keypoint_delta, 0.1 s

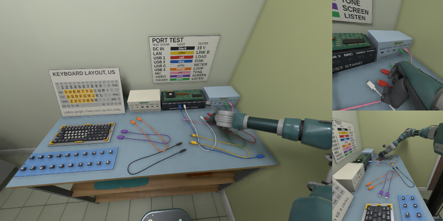R 280 548 471, -26 91 32, 71 -4 70, 12, tips 17 28 107, 18 66 107, 6 43 74, -10 41 66, -21 40 59. Base. Head -4 45. Camera 568, 0 71 70, 100 0 0

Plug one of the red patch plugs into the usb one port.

R498520503505500506499500499t500500500i500500500m500500500r500500500l500500500 B500500500
